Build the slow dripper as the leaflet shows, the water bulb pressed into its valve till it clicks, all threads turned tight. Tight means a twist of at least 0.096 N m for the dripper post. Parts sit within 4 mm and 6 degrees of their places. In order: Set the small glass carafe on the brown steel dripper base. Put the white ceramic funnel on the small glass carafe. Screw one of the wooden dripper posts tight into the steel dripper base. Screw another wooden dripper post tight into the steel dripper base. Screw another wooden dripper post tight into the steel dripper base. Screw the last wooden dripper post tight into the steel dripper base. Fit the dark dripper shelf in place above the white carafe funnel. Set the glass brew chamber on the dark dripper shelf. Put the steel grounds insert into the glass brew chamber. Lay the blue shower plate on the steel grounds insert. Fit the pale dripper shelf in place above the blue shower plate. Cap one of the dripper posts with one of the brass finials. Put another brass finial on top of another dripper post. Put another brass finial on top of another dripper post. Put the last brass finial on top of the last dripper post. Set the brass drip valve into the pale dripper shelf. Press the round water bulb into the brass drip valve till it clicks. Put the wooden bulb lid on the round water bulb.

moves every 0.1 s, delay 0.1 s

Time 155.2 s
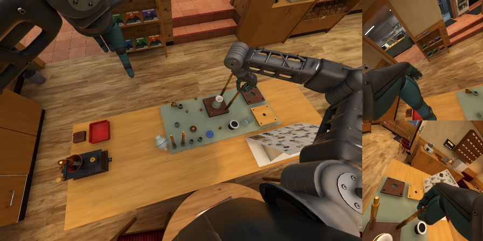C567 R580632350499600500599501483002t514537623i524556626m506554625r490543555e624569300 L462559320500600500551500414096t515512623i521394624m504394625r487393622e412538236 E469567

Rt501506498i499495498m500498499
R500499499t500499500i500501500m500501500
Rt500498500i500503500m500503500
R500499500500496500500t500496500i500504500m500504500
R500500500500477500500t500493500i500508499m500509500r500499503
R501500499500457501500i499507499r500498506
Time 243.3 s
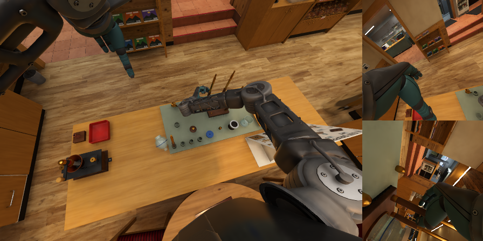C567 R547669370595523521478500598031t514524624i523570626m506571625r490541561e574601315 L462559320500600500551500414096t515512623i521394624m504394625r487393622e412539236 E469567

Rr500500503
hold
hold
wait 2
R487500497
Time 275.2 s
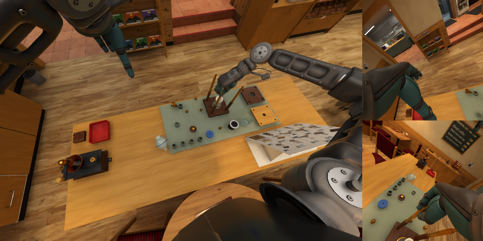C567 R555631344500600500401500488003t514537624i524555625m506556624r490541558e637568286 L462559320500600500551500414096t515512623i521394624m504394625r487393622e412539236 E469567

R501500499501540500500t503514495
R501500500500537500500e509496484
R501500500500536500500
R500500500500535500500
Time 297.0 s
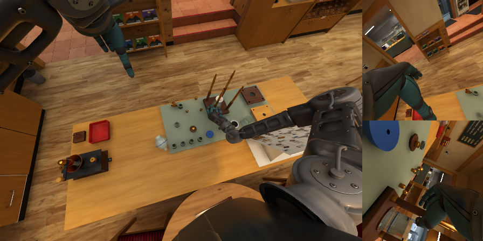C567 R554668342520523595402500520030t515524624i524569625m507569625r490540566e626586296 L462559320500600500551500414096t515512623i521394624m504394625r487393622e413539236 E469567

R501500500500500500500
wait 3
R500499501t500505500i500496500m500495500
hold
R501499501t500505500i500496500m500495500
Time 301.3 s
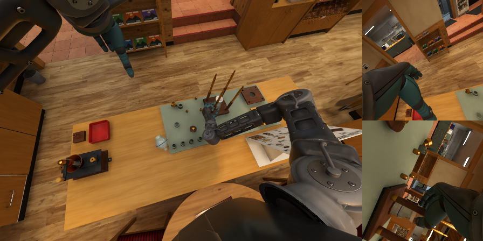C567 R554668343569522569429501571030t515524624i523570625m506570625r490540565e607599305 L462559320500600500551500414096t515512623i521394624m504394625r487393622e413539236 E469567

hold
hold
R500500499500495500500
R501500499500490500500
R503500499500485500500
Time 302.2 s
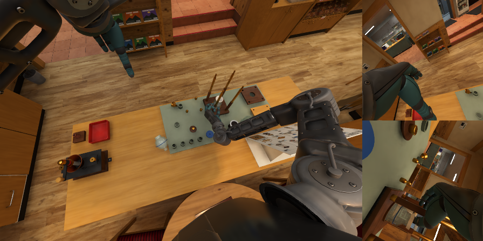C567 R554668343545522586411500546030t515524624i523570625m506569625r490540566e617593301 L462559320500600500551500414096t515512623i521394624m504394625r487393622e412539236 E469567

R503500498500482500500
R503501498500485500500
R502500499500488500500
hold
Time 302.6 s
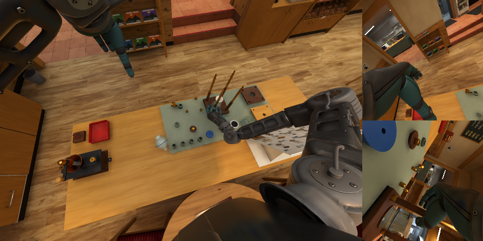C567 R554668342523522595403500524030t515524624i523570625m506569625r490540566e624587297 L462559320500600500551500414096t515512623i521394624m504394625r487393622e412539236 E469567

R501500501500498500500
R500500501
hold
hold
hold
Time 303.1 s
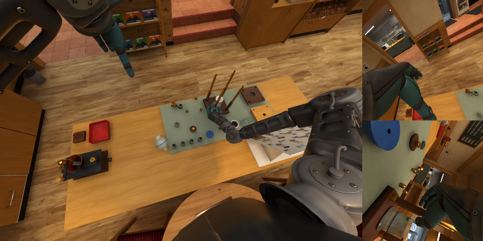C567 R555668342520522596402501520030t515524624i523570625m506569625r490540566e626586296 L462559320500600500551500414096t515512623i521394624m504394625r487393622e413539236 E469567

hold
Rt500505500i500496500m500496500
hold
Rm500495500
Rt500504500i500496500m500495500
Rt500504500m500495500
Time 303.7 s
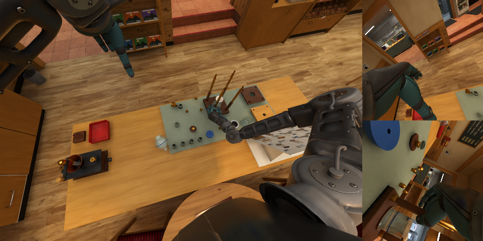C567 R555668342520522595402501520021t515529624i523566625m506565625r490540566e626586296 L462559320500600500551500414096t515512623i521394624m504394625r487393622e413539236 E469567

Rt500504500i500496500m500495500
Rt500504500i500496500m500501500
Rt500499500i500496500
Rt500506498i500498499m500496498
Rt501517494i499493497m499490496r500501498
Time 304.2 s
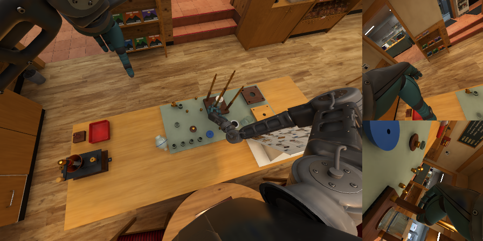C567 R554668342520522596402500520016t515532625i524562626m506563625r490540566e626586296 L462559320500600500551500414096t515512623i521394624m504394625r487393622e413539236 E469567

Rt503527489i498488495m499485494r500500497
Rt503528488i498487495m499485494r500500497
Rr500500497
Rr500500497
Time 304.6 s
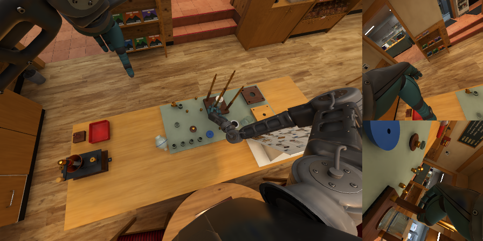C567 R555668342520522596402501520012t515534624i524561625m506561625r490540563e626586296 L462559320500600500551500414096t515512623i521394624m504394625r487393622e413539236 E469567

R500500501500503500500r500500497
R499500501500508500500r500500497
R498500501500512500500e487508510
R498500502500514500500r500501498
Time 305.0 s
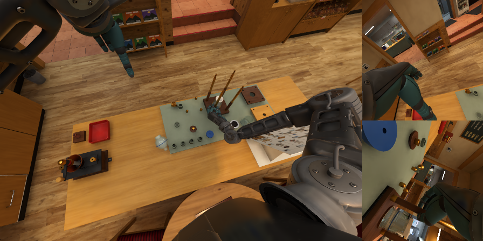C567 R554668343527522594404501527012t515534624i524561624m506561625r490540559e625587297 L462559320500600500551500414096t515512623i521394624m504394625r487393622e413539236 E469567

R498499502500514500500
R498499501500514500500
R499500502500514500500r500501499
R499500502500514500500
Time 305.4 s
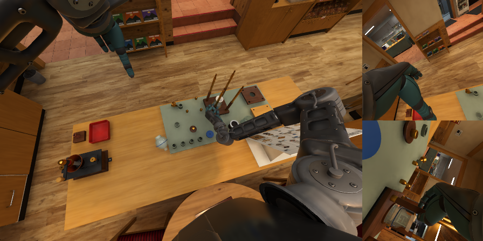C567 R554668343545523587411500546011t515534624i524560624m506561625r490541557e619592301 L462559320500600500551500414096t515512623i521394624m504394625r487393622e413539236 E469567

R499499502500514500500
R499499502500514500500r499501499
R500500503501511500500
R501500502501506500500
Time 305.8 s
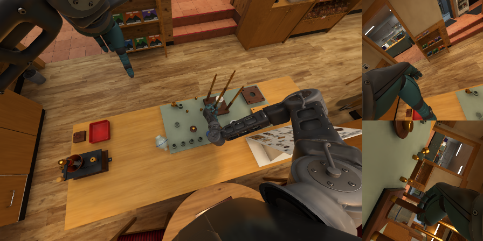C567 R553668343560523576422500562011t515534624i524559624m506560625r490543556e612597303 L461559320500600500551500414096t515512623i521394624m504394625r487393622e413539236 E469567

hold
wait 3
R501500500
hold
R501500501
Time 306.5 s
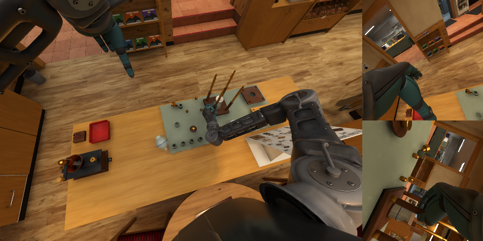C567 R553668342563522575423500564010t515534624i524559624m506561625r489543556e610598304 L462559320500600500551500414096t515512623i521394624m504394625r487393622e413539236 E469567

Ri498490497m500485492
Rt503523491i498491497m500486493
Rt501511497i499496499m499493498
Rt500499500i501500500m499501500
Rt500498500i501503500m499503500
Rt500496500i500505500m500504500
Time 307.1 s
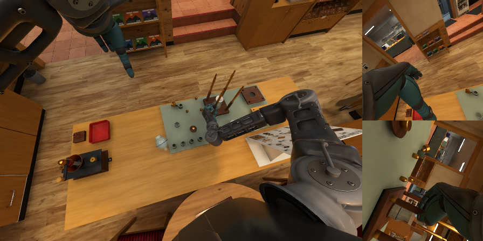C567 R553668342563522574424500565013t515533624i524560625m506562626r489543556e610599304 L462559320500600500551500414096t515512623i521394624m504394625r487393622e413539236 E469567

Rt500491500i500509500m500508500r500499503
Rt500491500i500510500r501498506
Rt500495501i500504501m500503500r501497507
Ri500500501r500499505
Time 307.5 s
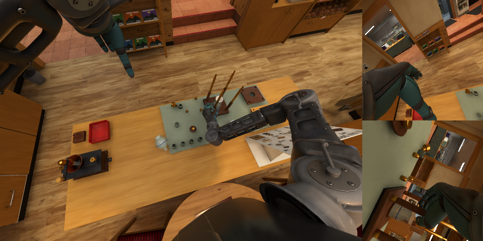C567 R554668343563522574424500565030t515525624i524571625m506570626r490541560e610598304 L462559320500600500551500414096t515512623i521394624m504394625r487393622e412539236 E469567

Rr500500504
Rr500500503
hold
hold
hold
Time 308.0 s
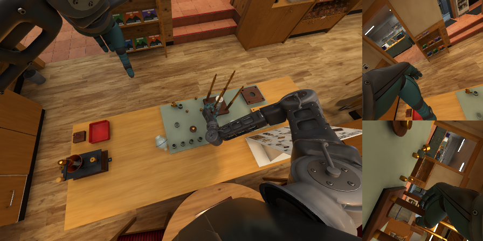C567 R554668343563522575424500564030t515524625i524569625m506569626r490540566e610598304 L462559320500600500551500414096t515512623i521394624m504394625r487393622e412539236 E469567

R502500500500496500500
R503500501500492500500
R504499500500488500500
R503499499500485500500
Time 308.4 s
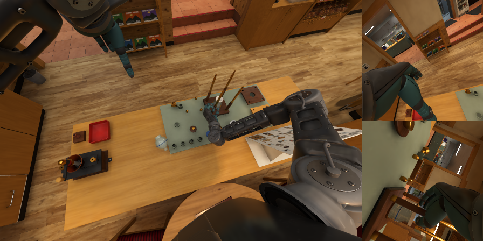C567 R554668343557522579419500558030t515525625i524569625m506569626r490540566e612597303 L462559320500600500551500414096t515512623i521394624m504394625r487393622e412539236 E469567

R503500499500483500500
R503500499500483500500
R503500499500483500500
R503500499500484500500
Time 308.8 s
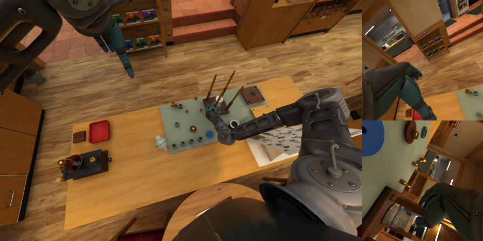C567 R554668343536522590407500537030t515525625i524569625m506569626r490540566e620591299 L462559320500600500551500414096t515512623i521394624m504394625r487393622e412539236 E469567

R502500500500487500500
R502500500500490500500
hold
hold
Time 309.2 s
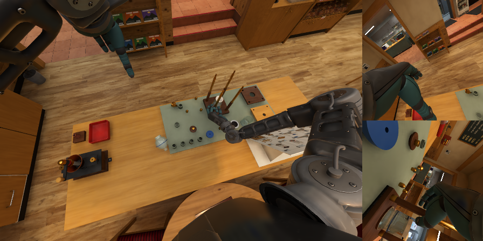C567 R555668343520522595402500521030t515525625i524569625m506569626r490540566e626586296 L462559320500600500551500414096t515512623i521394624m504394625r487393622e412539236 E469567

hold
hold
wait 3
Rt500507500i500495500m500494500
hold
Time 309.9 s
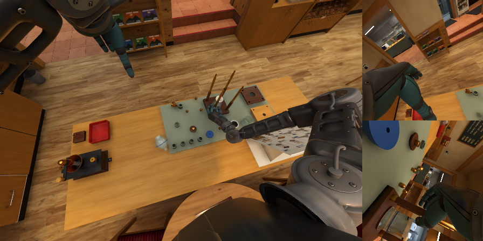C567 R555668343520522595402500521029t515525625i524569625m506569626r490540566e626586295 L462559320500600500551500414096t515512623i521394624m504394625r487393622e412539236 E469567

Rt500506500i500494500m500494500
Rt500506500i500494500m500494500
Rt500506500i500494500m500494500
Rt500502499i500498499m500498499
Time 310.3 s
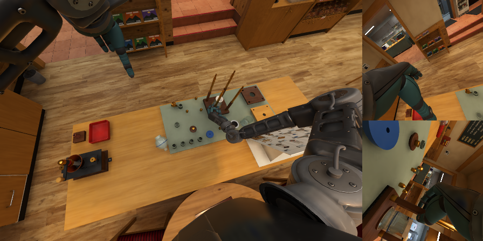C567 R555668343520522595402500520015t515532625i524562626m506562626r490540566e626586295 L462559320500600500551500414096t515512623i521394624m504394625r487393622e412539236 E469567

Rt501513495i499494497m500494496r500500499
Rt502525490i498489496m500489494r500500497
Rt504531486i497485494m499485492
Rr500500497
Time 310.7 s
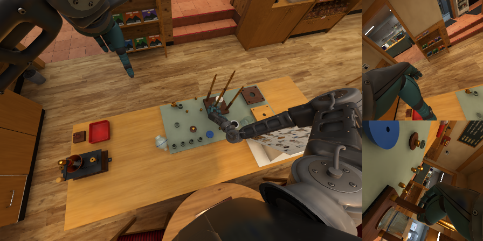C567 R555668343520522595402500521012t515534624i524562625m507561625r490540564e626586295 L462559320500600500551500414096t515512623i521394624m504394625r487393622e412539236 E469567

Rt503529487i497484494m499484493r500500497
hold
R499500500500502500500r500500497
R498500500500508500500
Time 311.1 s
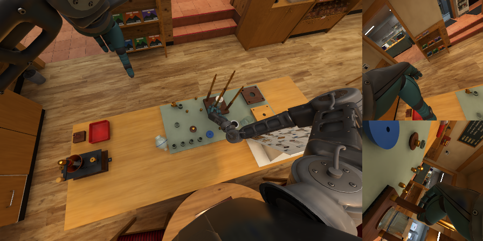C567 R555668343520522595402500521012t515535624i524561625m507561626r490540561e626586295 L462559320500600500551500414096t515512623i521394624m504394625r487393622e412539236 E469567

R498500500500512500500r500501497
R498500500500514500500
R498500501500514500500e483511511
R498500501500514500500t504530486i498486495m498486493r500501499
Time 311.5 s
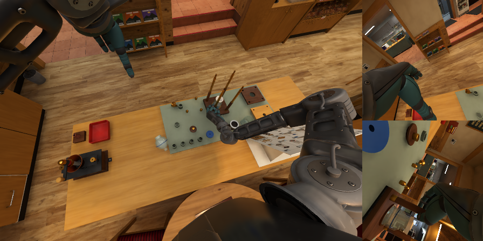C567 R554668343536522591407500537011t515534624i524560625m507560625r490541557e622590298 L462559320500600500551500414096t515512623i521394624m504394625r487393622e413539236 E469567

R498500500500514499500
R498500499500514499500
R497500499500514500500r500501499
R497500499500514500500
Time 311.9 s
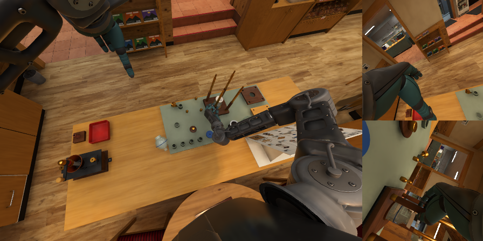C567 R555668344553522582416500555010t515535624i524561625m505560625r490542557e616594302 L462559320500600500551500414096t515512623i521394624m504394625r487393622e413539236 E469567

R496500498500511500500
hold
hold
hold
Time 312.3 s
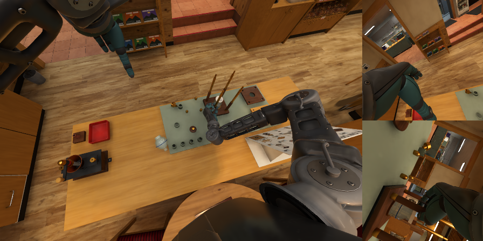C567 R555668344563522574424501565009t515536623i524561625m505559625r490543556e611598303 L462559320500600500551500414096t515512623i521394624m504394625r487393622e412539236 E469567

Rt503526488i497484494
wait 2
R499501499500500500500
hold
R498500498
